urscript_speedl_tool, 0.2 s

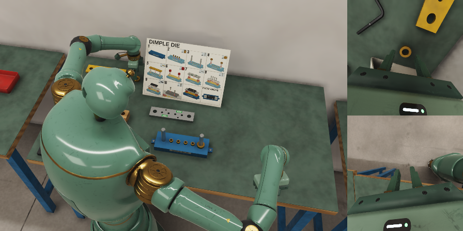R 348 1158 495, 5 94 -34, -99 0 -15, 27. L -201 1303 1289, -1 100 0, 9 0 100, 52. Base. Camera 1352, 0 79 61, 100 0 0

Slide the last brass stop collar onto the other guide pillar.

speedl(in_tool([0.000, 0.000, 0.000, 0.00, 0.00, 0.00]), a=5) # right
rq_move(193) # right
speedl(in_tool([-0.003, 0.001, 0.024, 0.00, 0.00, 0.00]), a=5) # left
rq_move(134) # left
set_base([0.000, 0.000, 0.00])
